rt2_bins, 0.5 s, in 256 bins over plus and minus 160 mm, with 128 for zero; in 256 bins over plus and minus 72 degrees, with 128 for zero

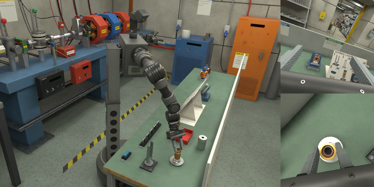R 217 -755 108, 14 -45 -88, -96 -29 0, 37. L 473 416 484, 72 -69 -7, -68 -72 14, 110. Base. Camera -287 -1776 1009, 21 88 -44, 98 -21 5

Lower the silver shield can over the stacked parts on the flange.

0 128 128 129 128 128 128 121 128 128 128 128 128 128 0 128 128 128
